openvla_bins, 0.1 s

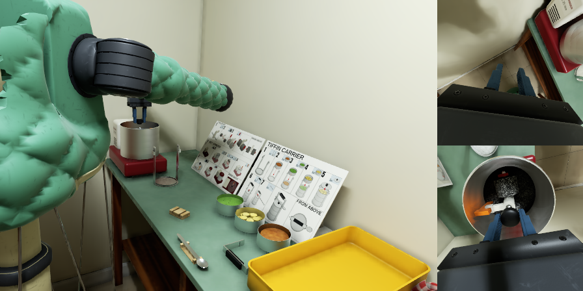R -404 -128 1589, -7 96 27, -83 10 -56, 37. L -753 -143 1457, 1 77 63, 98 11 -15, 32. Base. Camera 1442, 7 -96 -27

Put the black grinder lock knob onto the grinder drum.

128 128 128 128 128 128 3 129 128 129 128 128 128 74 128 128 128
